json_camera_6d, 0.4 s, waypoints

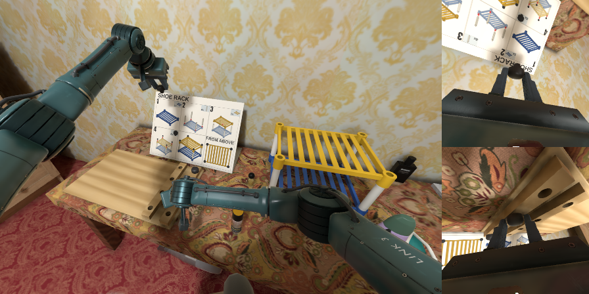R -150 170 636, -29 27 92, -90 26 -36, 35. L -221 -225 654, 6 23 97, -100 -5 7, 30. Base. Camera 562, 0 -80 -60
{"right": {"position": [-0.150, 0.170, 0.636], "rotation": [0.334, 0.928, -0.165, -0.898, 0.259, -0.357], "gripper": 0.035}, "left": {"position": [-0.221, -0.225, 0.654], "rotation": [-0.065, 0.972, -0.224, -0.996, -0.051, 0.069], "gripper": 0.030}, "base": [0.000, 0.000, 0.000]}

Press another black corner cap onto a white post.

{"right": {"position": [-0.150, 0.167, 0.634], "rotation": [0.334, 0.928, -0.165, -0.898, 0.259, -0.356], "gripper": 0.000}, "left": {"position": [-0.221, -0.225, 0.654], "rotation": [-0.066, 0.972, -0.224, -0.996, -0.051, 0.069], "gripper": 0.000}, "base": [0.000, 0.000, 0.000]}
